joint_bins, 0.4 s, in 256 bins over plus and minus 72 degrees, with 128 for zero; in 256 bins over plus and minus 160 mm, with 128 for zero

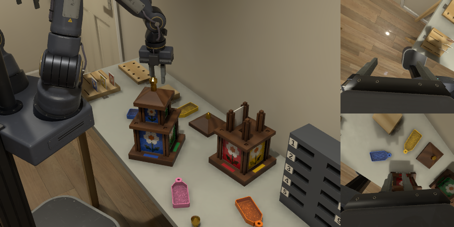R joints -40 30 -75 118 17 43 -65, 352 -344 192, 0 0 -100, 41 -91 1, 26. L joints 6 8 -10 93 -19 74 -12, 401 383 334, 0 0 -100, 0 -100 0, 110. Torso joints 580. Base. Camera -635 -1119 885, 67 49 -56, 57 -82 -4

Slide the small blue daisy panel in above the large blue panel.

107 139 144 136 136 120 134 60 128 128 128 128 128 128 128 255 128 128 128 128
